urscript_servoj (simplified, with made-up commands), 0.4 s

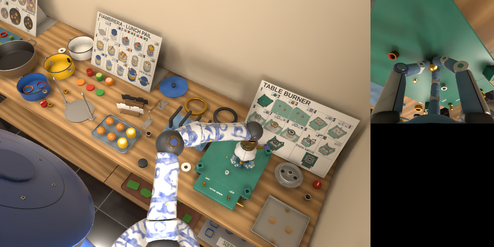R joints -34 67 -73 88 66 76 122, 579 -63 915, 0 2 -100, -98 -18 0, 12, tips 0 -14 144, 16 0 144, -4 12 143. Torso joints 551. Base. Camera -85 -157 2079, 50 29 -81, 50 -86 1
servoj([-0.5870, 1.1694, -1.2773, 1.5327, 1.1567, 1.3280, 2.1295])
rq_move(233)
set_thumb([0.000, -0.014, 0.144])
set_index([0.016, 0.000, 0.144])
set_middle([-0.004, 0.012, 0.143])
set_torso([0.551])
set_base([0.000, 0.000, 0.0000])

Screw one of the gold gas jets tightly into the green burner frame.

servoj([-0.5929, 1.1968, -1.3053, 1.5289, 1.1850, 1.3579, 2.4273])
rq_move(255)
set_thumb([0.001, 0.002, 0.135])
set_index([-0.011, 0.002, 0.131])
set_middle([0.001, -0.015, 0.130])
